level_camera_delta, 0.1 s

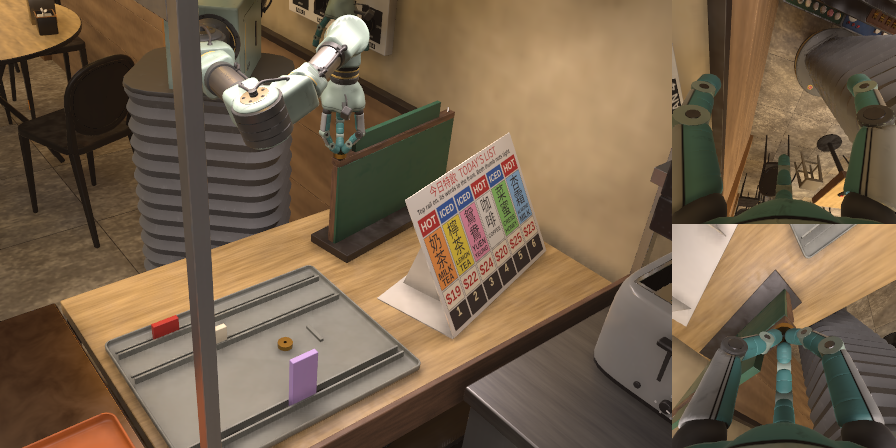R 45 705 1410, 0 100 -1, -89 1 45, 6, tips 0 -11 147, 10 5 147, -9 6 146. L 44 686 1966, 0 100 0, -10 0 -99, 142, tips 0 82 147, 71 -41 147, -71 -41 147. Base. Camera 974, 3 54 84, 100 -5 0

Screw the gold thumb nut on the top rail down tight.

R499501500500545500506t500495501i502504501m495501501 L500500500500500500500 B500500500
